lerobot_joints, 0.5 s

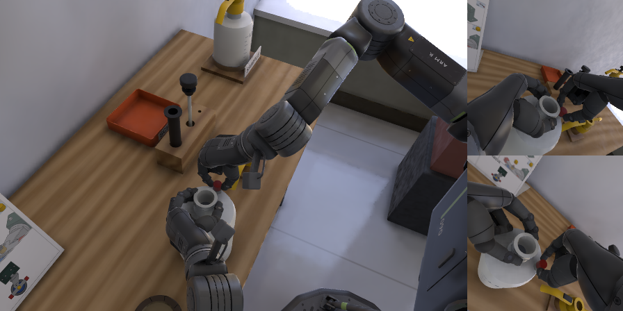R joints 110 15 -102 101 -112 74 -95, 491 32 191, 0 0 -100, 99 12 0, 5, tips 13 32 124, 17 60 125, 6 44 65, -10 41 58, -21 40 53. L joints 53 57 -56 119 59 -30 89, 489 86 200, 6 -90 -42, -100 -7 0, 37, tips 15 -21 124, 24 -72 125, 7 -74 126, -10 -43 56, -22 -42 51. Torso joints 283. Base. Camera 299 421 821, 24 -58 -78, -89 -45 6
{"right_j1.pos": 110.0, "right_j2.pos": 15.3, "right_j3.pos": -101.6, "right_j4.pos": 101.2, "right_j5.pos": -112.4, "right_j6.pos": 73.8, "right_j7.pos": -95.1, "right_grip.pos": 5, "right_thumb_x.pos": 13.5, "right_thumb_y.pos": 31.9, "right_thumb_z.pos": 124.3, "right_index_x.pos": 16.7, "right_index_y.pos": 59.6, "right_index_z.pos": 124.9, "right_middle_x.pos": 6.3, "right_middle_y.pos": 44.0, "right_middle_z.pos": 65.1, "right_ring_x.pos": -9.9, "right_ring_y.pos": 41.1, "right_ring_z.pos": 57.8, "right_little_x.pos": -21.5, "right_little_y.pos": 40.1, "right_little_z.pos": 52.5, "left_j1.pos": 53.1, "left_j2.pos": 57.3, "left_j3.pos": -55.6, "left_j4.pos": 118.5, "left_j5.pos": 58.5, "left_j6.pos": -29.6, "left_j7.pos": 88.5, "left_grip.pos": 39, "left_thumb_x.pos": 15.4, "left_thumb_y.pos": -20.8, "left_thumb_z.pos": 124.1, "left_index_x.pos": 23.8, "left_index_y.pos": -72.2, "left_index_z.pos": 125.2, "left_middle_x.pos": 6.7, "left_middle_y.pos": -73.8, "left_middle_z.pos": 125.5, "left_ring_x.pos": -10.0, "left_ring_y.pos": -43.1, "left_ring_z.pos": 55.6, "left_little_x.pos": -21.8, "left_little_y.pos": -41.6, "left_little_z.pos": 50.7, "t1.pos": 282.7, "forward.pos": 0.0, "left.pos": 0.0, "turn_left.pos": 0.0}

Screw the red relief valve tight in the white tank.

{"right_j1.pos": 108.2, "right_j2.pos": -2.8, "right_j3.pos": -101.4, "right_j4.pos": 79.4, "right_j5.pos": -100.6, "right_j6.pos": 106.1, "right_j7.pos": -50.7, "right_grip.pos": 7, "right_thumb_x.pos": 13.3, "right_thumb_y.pos": 30.2, "right_thumb_z.pos": 124.4, "right_index_x.pos": 16.6, "right_index_y.pos": 60.5, "right_index_z.pos": 124.8, "right_middle_x.pos": 6.3, "right_middle_y.pos": 44.1, "right_middle_z.pos": 65.0, "right_ring_x.pos": -9.8, "right_ring_y.pos": 40.9, "right_ring_z.pos": 58.1, "right_little_x.pos": -21.7, "right_little_y.pos": 39.6, "right_little_z.pos": 51.9, "left_j1.pos": 53.0, "left_j2.pos": 57.1, "left_j3.pos": -55.7, "left_j4.pos": 118.5, "left_j5.pos": 58.3, "left_j6.pos": -29.6, "left_j7.pos": 88.6, "left_grip.pos": 24, "left_thumb_x.pos": 18.5, "left_thumb_y.pos": -56.5, "left_thumb_z.pos": 112.0, "left_index_x.pos": 21.5, "left_index_y.pos": -53.0, "left_index_z.pos": 120.0, "left_middle_x.pos": 6.2, "left_middle_y.pos": -55.6, "left_middle_z.pos": 119.9, "left_ring_x.pos": -10.4, "left_ring_y.pos": -42.6, "left_ring_z.pos": 55.7, "left_little_x.pos": -21.3, "left_little_y.pos": -41.1, "left_little_z.pos": 51.6, "t1.pos": 283.7, "forward.pos": 0.0, "left.pos": 0.1, "turn_left.pos": 0.0}
